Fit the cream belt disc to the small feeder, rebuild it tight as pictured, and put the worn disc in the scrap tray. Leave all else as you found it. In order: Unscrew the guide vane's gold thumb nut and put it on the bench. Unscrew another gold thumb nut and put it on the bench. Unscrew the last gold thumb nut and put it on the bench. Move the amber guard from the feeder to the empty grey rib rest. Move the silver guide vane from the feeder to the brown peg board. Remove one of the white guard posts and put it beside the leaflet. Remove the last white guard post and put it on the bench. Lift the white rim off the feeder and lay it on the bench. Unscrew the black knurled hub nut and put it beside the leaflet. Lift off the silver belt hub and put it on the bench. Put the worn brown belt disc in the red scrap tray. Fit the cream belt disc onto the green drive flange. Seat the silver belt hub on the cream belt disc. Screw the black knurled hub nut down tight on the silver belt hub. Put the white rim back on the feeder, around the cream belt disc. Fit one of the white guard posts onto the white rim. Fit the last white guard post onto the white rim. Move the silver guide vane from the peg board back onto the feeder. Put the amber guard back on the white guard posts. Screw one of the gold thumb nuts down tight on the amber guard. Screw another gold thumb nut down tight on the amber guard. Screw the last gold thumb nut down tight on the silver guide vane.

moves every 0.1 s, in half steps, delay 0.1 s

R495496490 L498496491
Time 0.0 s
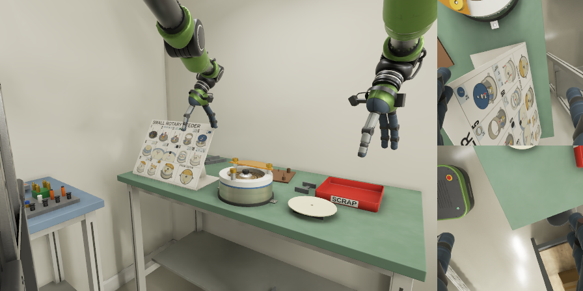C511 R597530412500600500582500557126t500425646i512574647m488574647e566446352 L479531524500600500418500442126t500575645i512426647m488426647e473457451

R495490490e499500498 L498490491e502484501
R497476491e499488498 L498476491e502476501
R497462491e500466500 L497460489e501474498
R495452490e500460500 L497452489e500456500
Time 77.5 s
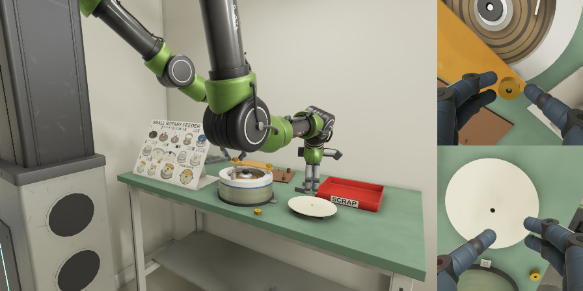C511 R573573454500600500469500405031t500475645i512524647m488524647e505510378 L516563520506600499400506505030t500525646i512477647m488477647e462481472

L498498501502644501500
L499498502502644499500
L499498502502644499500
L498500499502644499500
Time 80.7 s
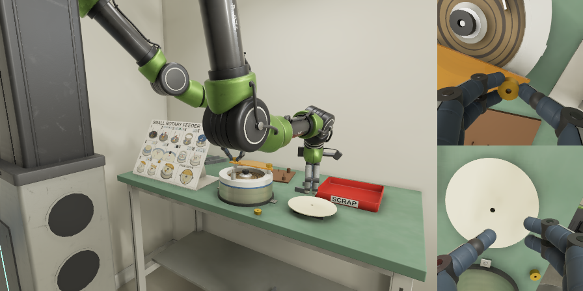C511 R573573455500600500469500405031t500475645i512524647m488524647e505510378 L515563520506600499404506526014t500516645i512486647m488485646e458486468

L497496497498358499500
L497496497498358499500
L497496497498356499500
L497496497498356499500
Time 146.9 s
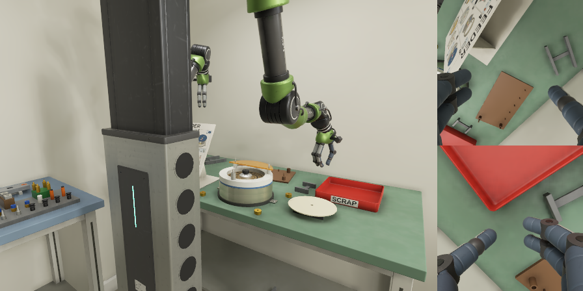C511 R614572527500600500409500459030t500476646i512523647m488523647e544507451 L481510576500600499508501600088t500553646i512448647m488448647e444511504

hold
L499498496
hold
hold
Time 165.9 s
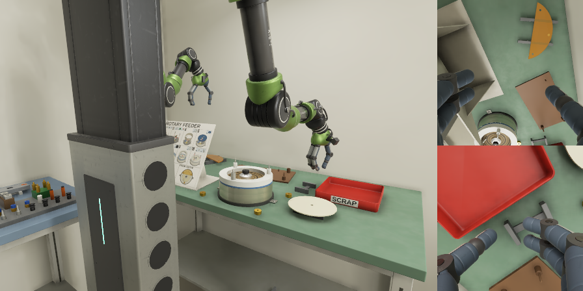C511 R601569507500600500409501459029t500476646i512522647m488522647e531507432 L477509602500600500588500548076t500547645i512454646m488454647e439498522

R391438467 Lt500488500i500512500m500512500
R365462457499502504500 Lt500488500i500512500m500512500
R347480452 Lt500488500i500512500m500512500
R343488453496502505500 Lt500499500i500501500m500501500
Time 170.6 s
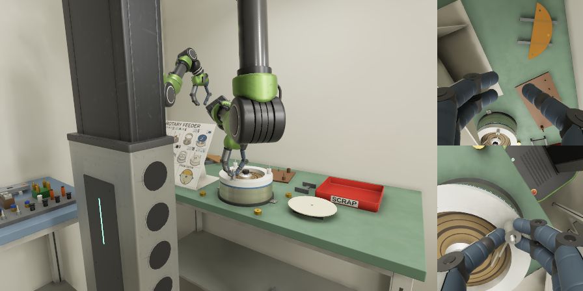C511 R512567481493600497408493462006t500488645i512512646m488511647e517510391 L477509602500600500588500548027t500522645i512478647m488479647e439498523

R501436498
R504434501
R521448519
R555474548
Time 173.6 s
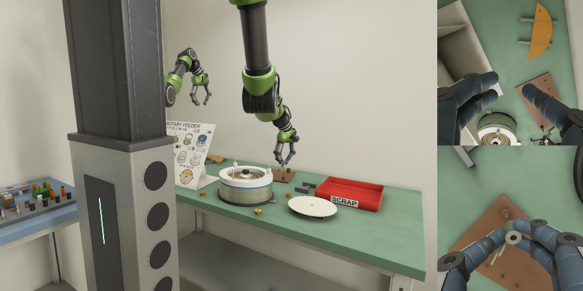C511 R573573537493600497408493462006t500488645i512512646m488511647e530500453 L477509602500600500588500548027t500522645i512478647m488479647e439498523

R503508497503494503500
R506520495507488504500
R508528494509486505500
R509528492511486503500
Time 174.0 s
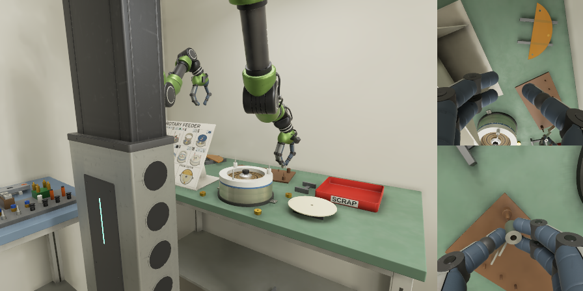C511 R573575537492600499409492459006t500488645i512512646m488511647e530500452 L477509602500600500588500548027t500522645i512478647m488479647e439498523

R506524493508490502500
R504520495
R501514498
R501512498
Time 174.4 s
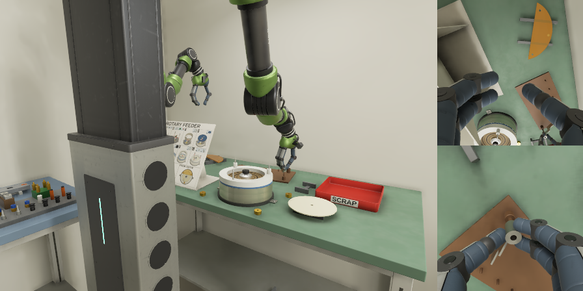C511 R574579537490599502412492453006t500488645i512512646m488511647e531501450 L477509602500600500588500548027t500522645i512478647m488479647e439498523

hold
hold
hold
hold
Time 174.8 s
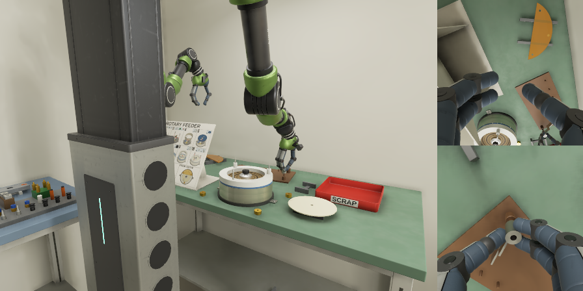C511 R574581537490599502412492454006t500488645i512512646m488511647e531500451 L477509602500600500588500548027t500522645i512478647m488479647e439498523

hold
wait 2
R499498496i500492497
hold
hold
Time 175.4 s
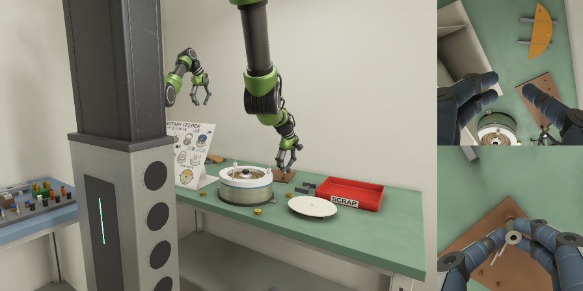C511 R574581537490600502412492454006t500488645i512512646m488511647e531500451 L477509602500600500588500548027t500522645i512478647m488479647e439498523

hold
R501508496
R501518496
R501522496
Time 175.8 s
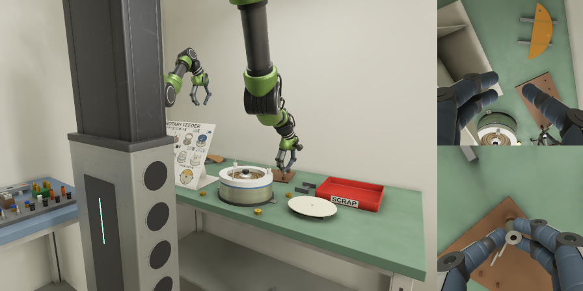C511 R574581537490600502412492453006t500488645i512512646m488511647e531500451 L477509602500600500588500548027t500522645i512478647m488479647e439498523

R501520496
hold
hold
R501500496
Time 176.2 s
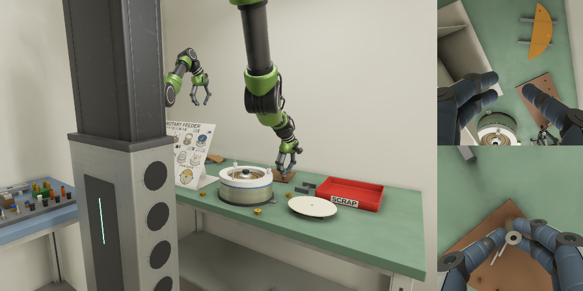C511 R574585537490599502412492453006t500489645i512512646m488511647e532500452 L477509602500600500588500548027t500522645i512478647m488479647e439498523

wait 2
Rt500505498i500496498m500494498
Rt500501500i500500501m500499500
Rt500498500i500502500m500501500
Rt500497500i500503500m500503500
Rt500496499i500504499m500504499
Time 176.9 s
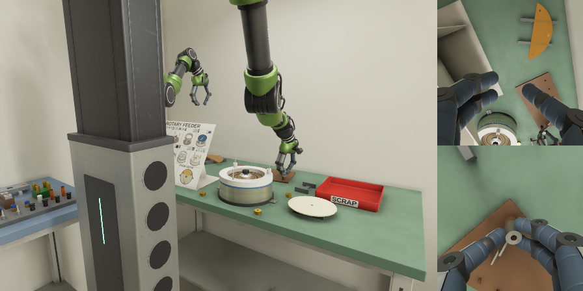C511 R574585537490600502412492454009t500487646i512513647m488513647e532499452 L477509602500600500588500548027t500522645i512478647m488479647e439498523

Rt500492500i500508500m500508499
Rt500492500m500510499
Rm500507500
Rt500497500m500503500
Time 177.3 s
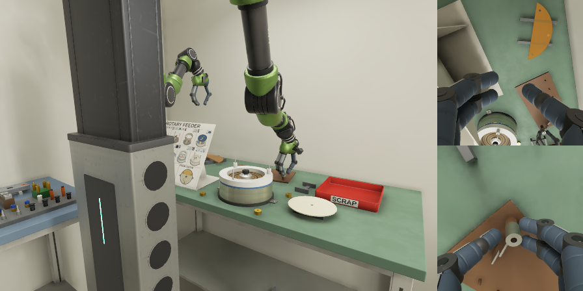C511 R575585537490600502412492454023t500480645i512520646m488520646e532499452 L477509602500600500588500548027t500522645i512478647m488479647e439498523

Ri500501500
Rm500499500
R499496498
R499486498
R499468498
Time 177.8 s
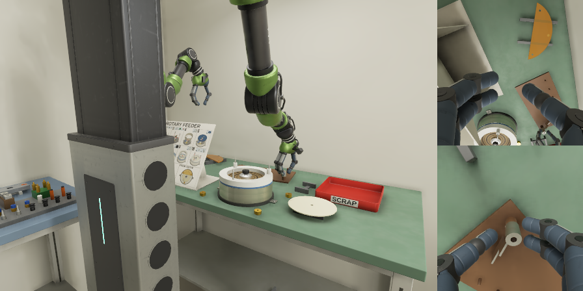C511 R575585537490600502412492454028t500477645i512522646m488522646e532500452 L477509602500600500588500548027t500522645i512478647m488479647e439498523

R508454486
R527446466499502498500
R554454439497504495500
R578464415498506493500
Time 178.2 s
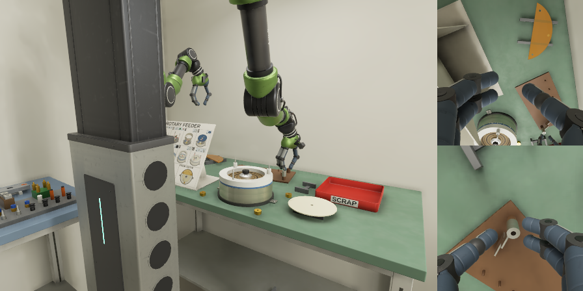C511 R577578534491600502411493454028t500477645i512522646m488522646e531501449 L477509602500600500588500548027t500522645i512478647m488479647e439498523

R592476396497506491500
R598482388497506491500
R592484396497506491500
R579486411497506491500
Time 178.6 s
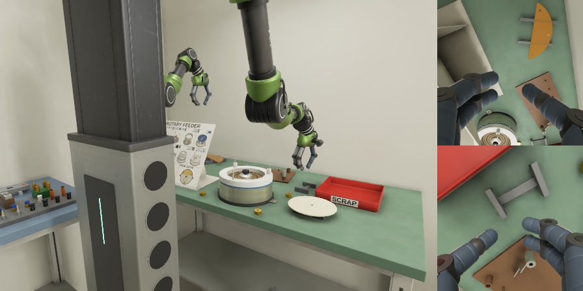C511 R592573518496600501410497457028t500477645i512522646m488522646e531505439 L477509602500600500588500548027t500522645i512478647m488479647e439498523

R556490438
R532494464
hold
R502498494
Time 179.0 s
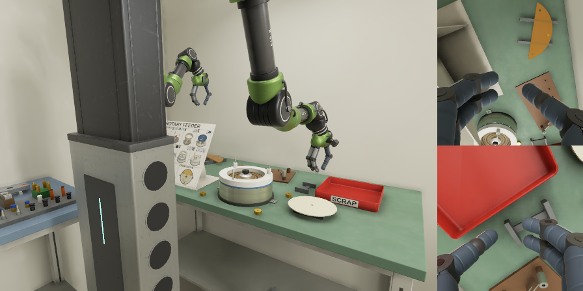C511 R601572508499600500409499459028t500477645i512522646m488522646e532507433 L477509602500600500588500548027t500522645i512478647m488479647e439498523

hold
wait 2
B499500500
B492498500
B480496500
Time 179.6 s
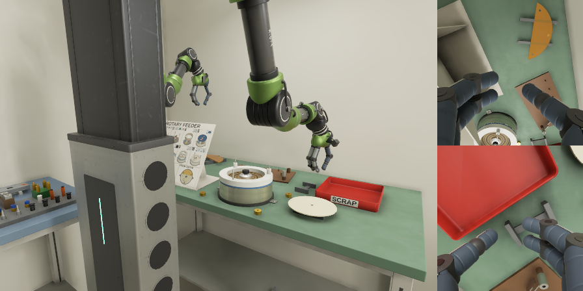C511 R602572508499600499409499459028t500477645i512522646m488522646e532507433 L477509602500600500588500548027t500522645i512478647m488479647e439498523

B465493500
B453491500
B444489501
B440488501
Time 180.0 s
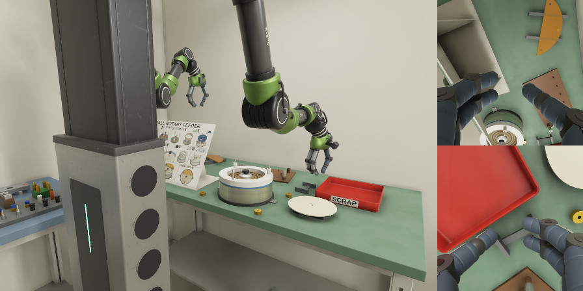C511 R596572497499600499409499459028t500477645i512522646m488522646e526507421 L472510592500600500588500548027t500523645i512478647m488479647e433498510

B441488500
B447489500
B456491500
B468493500
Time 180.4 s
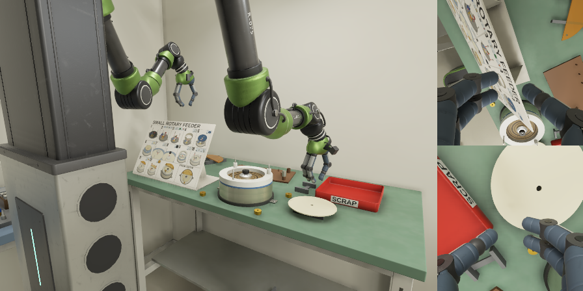C511 R584571472500600500409500459028t500477645i512522646m488522646e516507399 L460508567500600501588500548027t500523645i512478647m488479647e423498488

B482496500
hold
hold
hold
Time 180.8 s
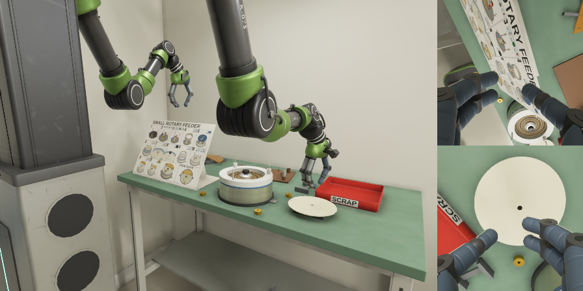C511 R581572465500600500409500459028t500477645i512522646m488522646e512507391 L456509559500600501588500548027t500523645i512478647m488479647e419498480

hold
hold
hold
hold
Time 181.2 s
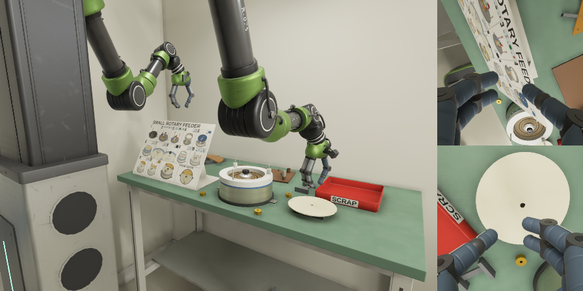C511 R581572466499600499409499459028t500477645i512522646m488522646e512507391 L457510560500600500588500548027t500523645i512478647m488479647e419498480

hold
hold
hold
hold
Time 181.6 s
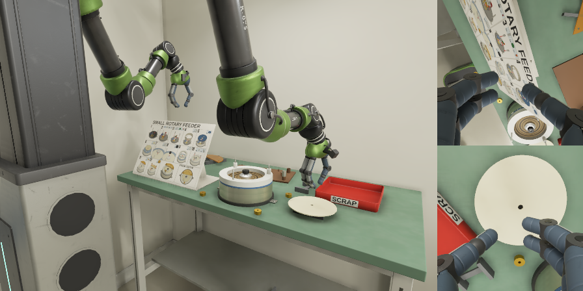C511 R581572465499600500409499459028t500477645i512522646m488522646e512507391 L456509559500600500588500548027t500523645i512478647m488479647e419498480

hold
hold
L510486486500504500500
L530480478500508500500
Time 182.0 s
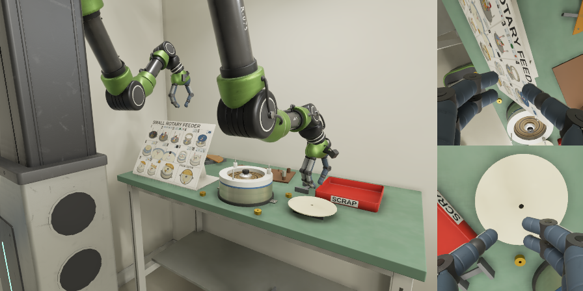C511 R581572465499600499409499459028t500477645i512522646m488522646e512507391 L456509560500600500588500548027t500523645i512478647m488479647e419498480

L561488458499516502500
L589508439499522504500
L611522423499528504500
L620530415499530504500
